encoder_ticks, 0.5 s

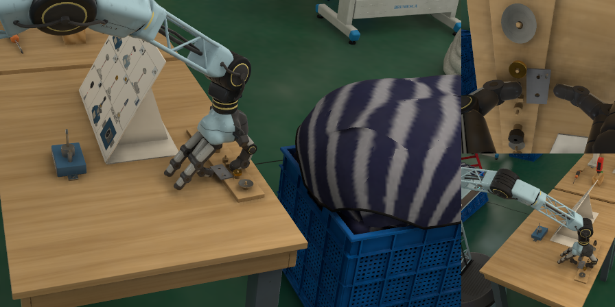R joints 17 73 32 62 -38 54 -164, 920 -28 14, 1 0 -100, -100 -2 -1, 45, tips 0 -36 157, 30 125 157, 0 33 160, -30 124 157. Torso joints 562. Camera 251 -1349 952, 40 76 -51, 90 -43 6
2244,2882,2410,2750,1614,2663,186,45,0,-36,157,30,125,157,0,33,160,-30,124,157,562

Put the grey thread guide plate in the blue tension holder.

2243,2885,2410,2746,1615,2668,184,17,0,-21,158,30,125,157,0,21,160,-30,125,157,562
